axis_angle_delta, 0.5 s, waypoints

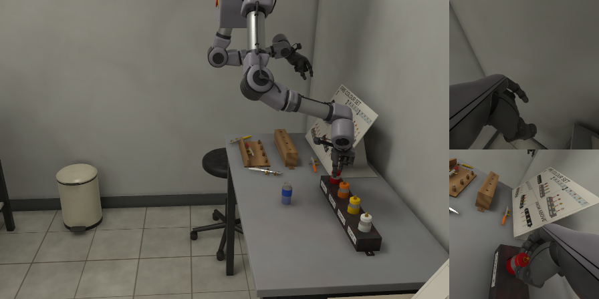R 321 -421 91, -1 1 -100, 48 88 0, 23, tips 16 29 123, 22 68 125, 5 67 125, -12 43 56, -28 40 51. L 388 301 253, 36 -30 -88, -64 -76 0, 28, tips 15 -17 125, 23 -76 126, 5 -43 74, -11 -40 66, -27 -38 59. Base. Camera -219 -1799 826, 9 91 -42, 100 -9 1

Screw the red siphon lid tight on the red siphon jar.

right position: -0.5 -0.3 -0.2; rotation: -0.01 0.00 -1.00 54.2; gripper: 0.8; thumb: 0.3 2.8 -1.1; index: -0.2 -2.0 -0.6; middle: 0.0 -1.7 -0.7; ring: 0.0 0.0 0.0; little: 0.0 -0.1 0.1
left position: 0.0 -0.1 0.0; rotation: 0.79 0.20 -0.58 0.5; gripper: 2.8; thumb: 0.0 0.0 0.0; index: 0.0 0.0 0.0; middle: 0.0 0.0 -0.1; ring: 0.0 0.0 0.0; little: 0.0 0.0 0.0
base: 0.0 0.1 0.0
